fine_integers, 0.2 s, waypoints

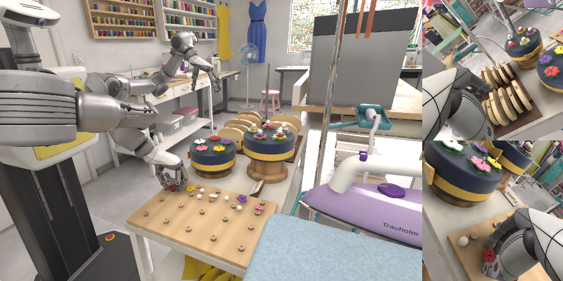R 458 71 31, -1 0 -100, 92 39 -1, 21, tips 15 31 134, 25 69 136, 7 68 136, -11 43 70. L 402 502 270, 0 0 -100, -100 0 0, 104, tips 9 10 133, 25 -112 135, 6 -113 135, -11 -113 131. Base. Camera 831 -468 452, -36 85 -38, 93 37 -5
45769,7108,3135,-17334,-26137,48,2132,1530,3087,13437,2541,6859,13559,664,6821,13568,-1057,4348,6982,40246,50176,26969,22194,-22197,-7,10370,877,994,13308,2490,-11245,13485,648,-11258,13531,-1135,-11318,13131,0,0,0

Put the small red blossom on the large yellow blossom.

45784,7131,4151,-17335,-26140,46,632,1592,4053,13237,2480,6505,13483,661,6304,13442,-1057,4348,6682,40247,50175,26972,22203,-22208,-3,10370,877,992,13309,2491,-11246,13485,648,-11257,13531,-1139,-11318,13131,-8,1,-1
